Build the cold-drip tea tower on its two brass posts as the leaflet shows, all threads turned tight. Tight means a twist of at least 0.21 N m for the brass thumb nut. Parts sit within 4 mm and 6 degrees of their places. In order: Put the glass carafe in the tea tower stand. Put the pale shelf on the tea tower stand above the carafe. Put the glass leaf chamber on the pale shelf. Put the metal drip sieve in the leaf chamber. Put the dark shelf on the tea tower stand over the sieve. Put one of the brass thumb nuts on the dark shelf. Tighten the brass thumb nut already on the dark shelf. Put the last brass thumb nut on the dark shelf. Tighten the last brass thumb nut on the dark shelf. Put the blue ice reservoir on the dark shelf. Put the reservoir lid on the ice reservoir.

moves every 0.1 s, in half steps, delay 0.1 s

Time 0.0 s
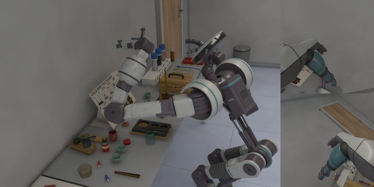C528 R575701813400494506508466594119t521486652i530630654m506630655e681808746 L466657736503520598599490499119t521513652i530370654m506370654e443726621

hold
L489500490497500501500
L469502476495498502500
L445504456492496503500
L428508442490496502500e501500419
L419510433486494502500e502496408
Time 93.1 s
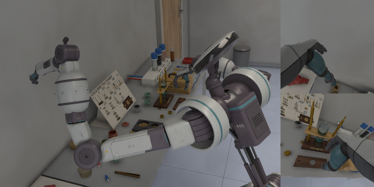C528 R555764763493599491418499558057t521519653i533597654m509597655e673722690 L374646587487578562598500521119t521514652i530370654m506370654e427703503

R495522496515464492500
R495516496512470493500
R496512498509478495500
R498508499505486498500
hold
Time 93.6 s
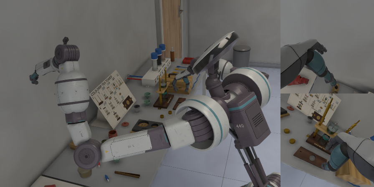C528 R554768763499600500407499537057t521519653i533597654m509597655e671724690 L374646587487578562598500521119t521514652i530370654m506370654e427703503

hold
hold
R494518488
R488538474
R479560459
R478568454499498497500
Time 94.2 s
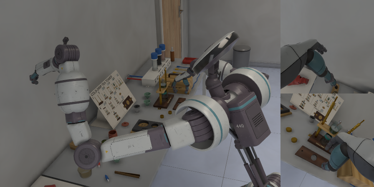C528 R553774760499600500407499537057t521519653i533597654m509597655e671726689 L374646587487578562598500521119t521514652i530370654m506370654e427703503

R482564463
R491548478
R496536489
R498532495
R499532497
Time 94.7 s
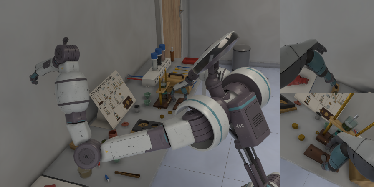C528 R549787753501600500407501536057t521519653i533597654m509597655e671731687 L374646587487578562598500521119t521514652i530370654m506370654e427703503

R500528500
R500518500
hold
Rm500501500
hold
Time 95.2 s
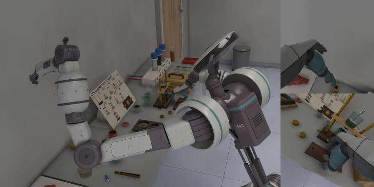C528 R549791753500600500407500536057t521519653i533597654m509596654e671732686 L374646587487578562598500521119t521514652i530370654m506370654e427703503

Rt500502500i500499500m500498500
R502498501t500505500i500495500m500495500
R502492501t500509500i500492500m500491500
Rt500503500i500499500m500499500
R499494502t501513498i500497499m500497498
R500498500t502521496i499494498m500493497
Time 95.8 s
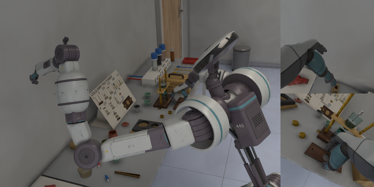C528 R549790753501600500407501536052t521522653i533594654m509594654e671732687 L374646587487578562598500521119t521514652i530370654m506370654e426703503

R498498499t502521496i499491498m500491497
Rt501517497i499490499m500490498
Rt501518496i499490499m499490498
Rt502520496i500490499m499489498
R502502501t502522495i500489499
Rm500489498
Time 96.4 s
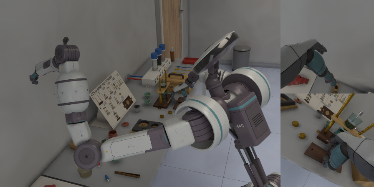C528 R549789753501600500407501536042t521528653i533590654m509590654e670732687 L374646587487578562598500521119t521514652i530370654m506370654e427703503

hold
hold
R500502500t502520495i499491498m499491497
Rt502518496i499492498
R500500500m499492498
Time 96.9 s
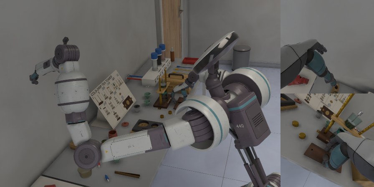C528 R549789753501600500407501536041t521528653i534589654m509590654e670732687 L374646587487578562598500521119t521514652i530370654m506370654e427703503

R500494500t502517497i499493499
R500480500t502519496
R500460500
R504432495e514466507
R510410489
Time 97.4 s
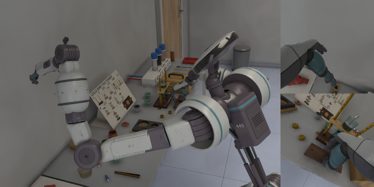C528 R549782752501600500407501536041t521527653i534590654m509589654e672729688 L374646587487578562598500521119t521514652i530370654m506370654e427703503

R510394487t503517496m500493498
R507390486
R499386493
R492388498
R482390505
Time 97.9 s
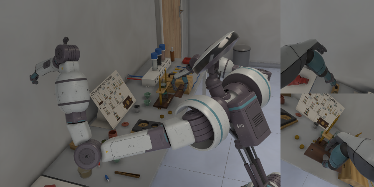C528 R550754750500600500407500536042t522527653i534590654m509589654e674719690 L374646587487578562598500521119t521514652i530370654m506370654e427703503

R475392510
R465394517500502500500
R458400522e431486534
R449404529e418484537
R442408534e408484536
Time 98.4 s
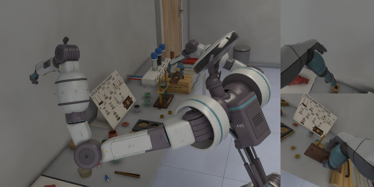C528 R541728755500600500407500537042t522527653i534590654m509589654e658716698 L374646587487578562598500521119t521514652i530370654m506370654e427703503

R434416537e397480535
R428424541e394474532
R419442546
R412464547
R410502546502502501500
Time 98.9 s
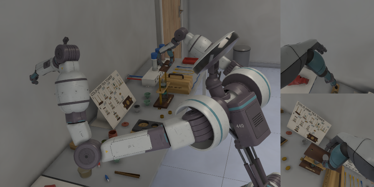C528 R522711765500600499407501536042t522527653i534590654m509589654e631710706 L374646587487578562598500521119t521514652i530370654m506370654e427703503

R417534540
R437552530
R460548519
R482530509
R496512503
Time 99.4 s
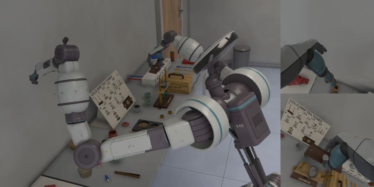C528 R508720772500600499407501537042t522527653i534590654m509589654e617711706 L373646587487578562598500521119t521514652i530370654m506370654e427703503

hold
hold
hold
hold
hold
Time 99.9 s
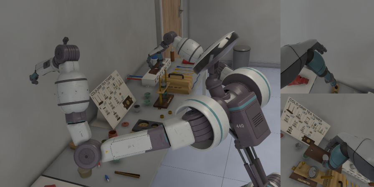C528 R508720772500600500407500537042t522527653i534590654m509589654e617712706 L374646587487578562598500521119t521514652i530370654m506370654e427703503

hold
R518504491497500492500
R536510484494498484500
R549514481493498481500
R545516484493498481500
R529516490
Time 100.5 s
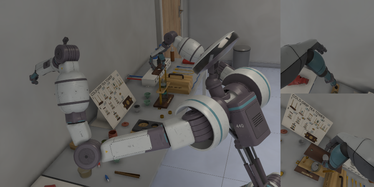C528 R516722769510599497407510536042t522527653i534590654m509589654e621711706 L374646587487578562598500521119t521514652i530370654m506370654e427703503

R511514496
R500514500498500499500
R498512499
R500506500
hold
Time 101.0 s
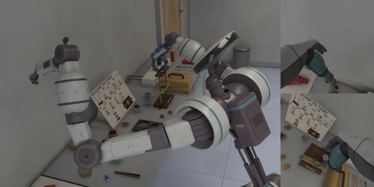C528 R518726767513599495408514535042t522527653i534590654m509589654e621712706 L373646587487578562598500521119t521514652i530370654m506370654e427703503

hold
hold
R500508500e504496502
R500516500
R500520500
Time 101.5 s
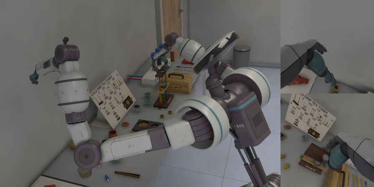C528 R518726768513599495408514536042t522527653i534590654m509589654e622712706 L374646587487578562598500521119t521514652i530370654m506370654e427703503

R498518499
R500512500
hold
hold
R500504500
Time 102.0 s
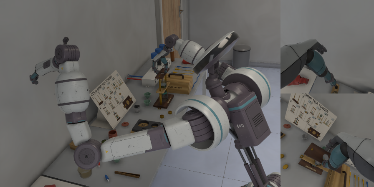C528 R518729768513599495408514536042t522527653i534590654m509589654e622713705 L374646587487578562598500521119t521514652i530370654m506370654e427703503

Rt502513497i499495499m500495499
Rt501505500i500498500m500498500
Rt500499500i500501500m500501500
hold
Rt500499500i500501500m500501500
Rt500499500i500501500m500501500
Rt500496500i500504500m500503500
